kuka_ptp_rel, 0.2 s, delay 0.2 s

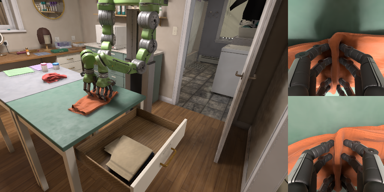R joints -28 -2 38 71 130 136 -26, 459 5 161, 0 2 -100, -100 -6 0, 18, tips 18 -10 147, 18 24 147, -18 20 147, -18 -17 147. L joints -11 -4 26 92 121 148 -45, 452 120 161, 1 -2 -100, 100 5 0, 20, tips 19 14 147, 18 -21 147, -18 -15 147, -18 15 147. Torso joints 759. Base. Camera 1090 839 653, -75 -48 -45, -56 83 5

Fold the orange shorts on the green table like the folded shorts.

R: GRIP(0.0)
R: SET_thumb({thumb_x 0.0, thumb_y 2.8, thumb_z 0.7})
R: SET_index({index_x 0.0, index_y -1.6, index_z 0.2})
R: SET_middle({middle_x 0.0, middle_y -2.4, middle_z 0.6})
R: SET_ring({ring_x 0.0, ring_y 1.2, ring_z 0.0})
L: GRIP(2.0)
L: SET_thumb({thumb_x 0.0, thumb_y -4.3, thumb_z -0.5})
L: SET_index({index_x 0.0, index_y 4.0, index_z 0.4})
L: SET_middle({middle_x 0.0, middle_y 2.9, middle_z 0.3})
L: SET_ring({ring_x 0.0, ring_y -3.4, ring_z -0.7})
